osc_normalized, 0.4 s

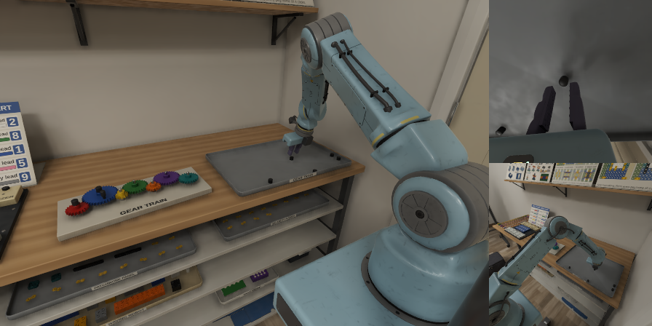R 649 -206 44, 30 2 -95, 7 -100 0, 24. Camera -67 413 455, 79 -42 -45, -47 -88 1

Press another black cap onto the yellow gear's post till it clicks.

[0.023, 0.025, -0.135, 0.000, 0.000, 0.000, 0.33]
